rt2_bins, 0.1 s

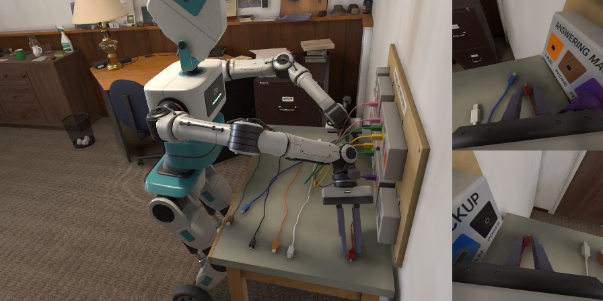R 628 -380 27, 14 -66 -74, -99 -15 -5, 25. L 639 223 30, 28 62 -73, 96 -24 16, 28. Base. Camera 562 -1076 769, -30 80 -52, 95 29 -11

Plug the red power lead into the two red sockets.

0 128 128 126 128 128 128 206 128 128 126 128 128 127 200 128 128 128
